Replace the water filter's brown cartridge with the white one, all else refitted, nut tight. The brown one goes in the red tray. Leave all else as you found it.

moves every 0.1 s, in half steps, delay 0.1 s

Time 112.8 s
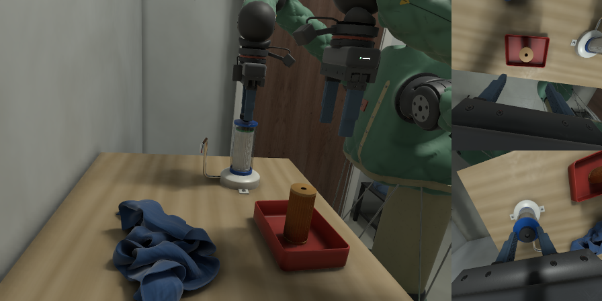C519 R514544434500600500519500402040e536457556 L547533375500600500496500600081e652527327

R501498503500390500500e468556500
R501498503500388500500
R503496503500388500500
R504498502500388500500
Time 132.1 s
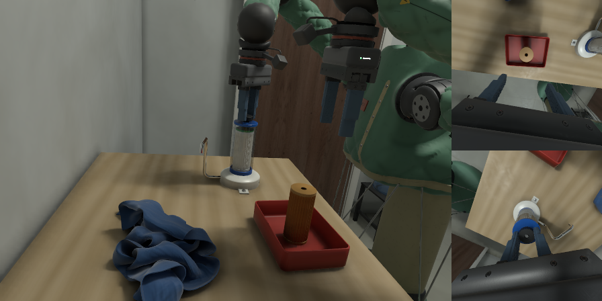C519 R514545434500600500434500425029e541451553 L547533375500600500496500600081e652526327

R502496505500548500500
R503496503
hold
hold
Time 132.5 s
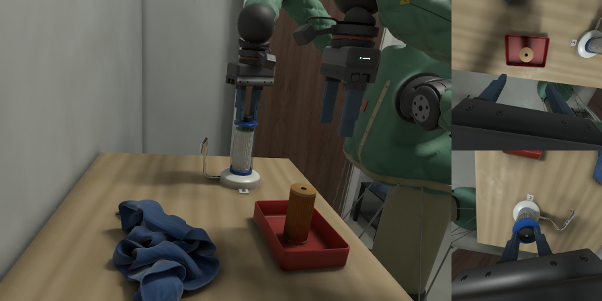C519 R514545434500600500417499445030e545446551 L547533375500600500496500600081e652526326

R503496503500504500540
hold
hold
hold
hold
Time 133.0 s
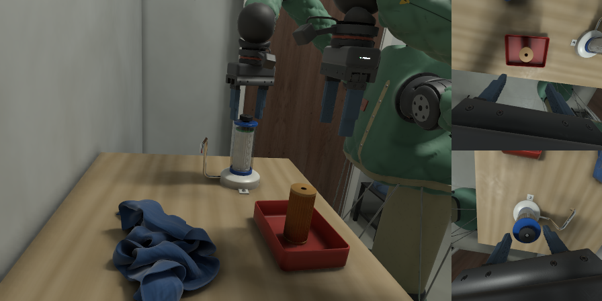C519 R514545434500600500416499446070e545446551 L547533375500600500496500600081e652526326

hold
R501492503
R503482503
R503464503
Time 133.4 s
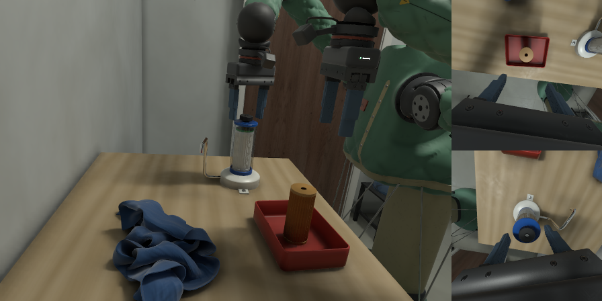C519 R514544434500600500416500446070e545446551 L547533375500600500496500600081e652526327

R503446503500496500500
R506432511500490500500
R516422524500480500500
R528428542500474500500
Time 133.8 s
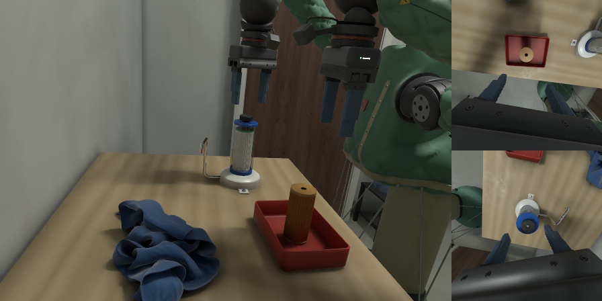C519 R515531436500600500420500440070e547442555 L547533375500600500496500600081e652526327

R539444563500472500500
R547464580500472500500
R553486587500472500500
R553500582500472500500e501492567
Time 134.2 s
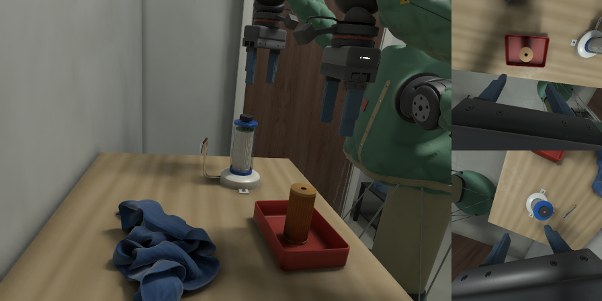C519 R524524451499600499434499425070e549436572 L547533375500600500496500600081e652526327

R545510570501472498500
R534514549503472499500
R520516530502472501500
R510512513500480500500
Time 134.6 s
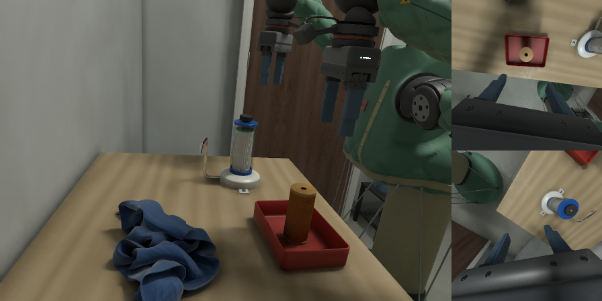C519 R531526461500600500448500415070e549435581 L547533375500600500496500600081e652527326

hold
R501498503500498500500
R501496503
hold
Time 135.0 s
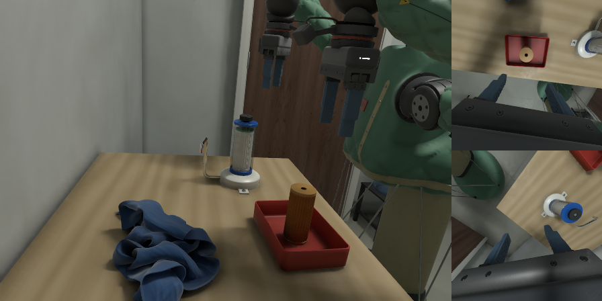C519 R531528462500600500454500411070e548437583 L547533375500600500496500600081e652527326

hold
hold
hold
hold
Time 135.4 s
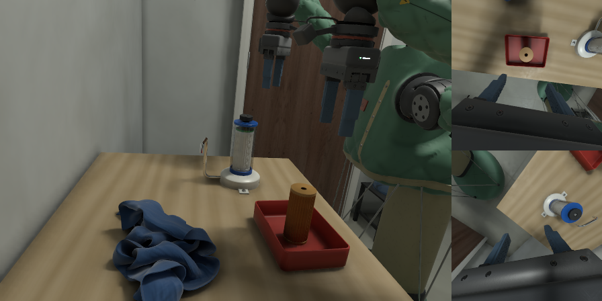C519 R531528462500600500454500411070e548437583 L547533375500600500496500600081e652527327

hold
hold
hold
hold
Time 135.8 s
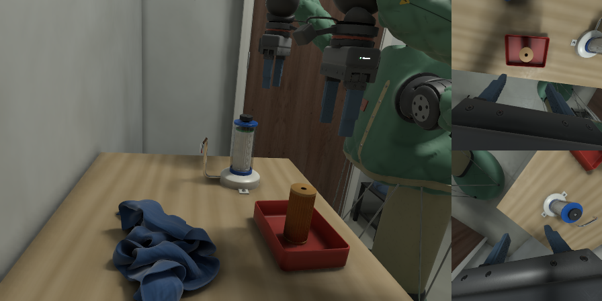C519 R531528462500600500454500411070e548437583 L547533375500600500496500600081e652527327

done
